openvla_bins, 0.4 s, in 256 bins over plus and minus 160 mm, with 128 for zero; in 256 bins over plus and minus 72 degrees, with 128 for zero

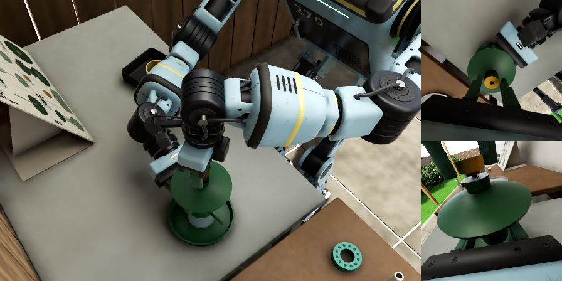R -20 126 909, 59 79 -18, -78 49 -39, 59. L -17 61 824, -2 59 80, 34 -75 56, 38. Camera 889, 2 -60 -80

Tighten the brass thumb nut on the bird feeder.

128 128 128 128 128 128 101 128 128 128 128 128 128 1
